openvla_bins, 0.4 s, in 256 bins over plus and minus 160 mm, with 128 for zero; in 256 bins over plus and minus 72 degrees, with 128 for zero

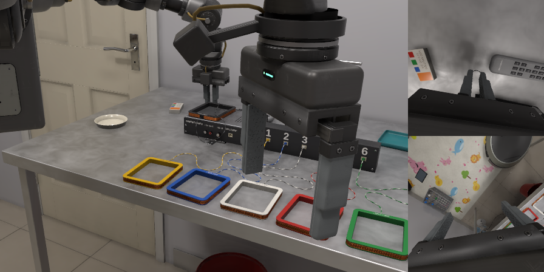R 72 47 381, -1 93 37, -37 -35 86, 110. L 24 -105 1366, 3 90 43, 90 17 -41, 16. Base. Camera 444, 1 -93 -37

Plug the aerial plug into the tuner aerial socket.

128 128 128 128 128 128 255 124 135 131 128 131 130 36 128 128 128
